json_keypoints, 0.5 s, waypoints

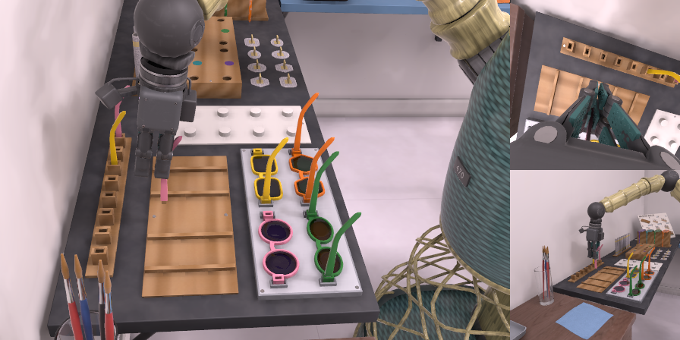R 757 87 124, 15 0 -99, 0 -100 0, 4. Camera 695 738 640, -11 -77 -63, -99 9 6
{"arm": {"points": [739.5, 87.2, 242.7, 757.1, 98.6, 124.0, 757.1, 74.7, 124.1]}}

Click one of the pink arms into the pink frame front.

{"arm": {"points": [617.5, 91.2, 234.8, 634.0, 100.5, 115.9, 634.0, 80.5, 116.0]}}
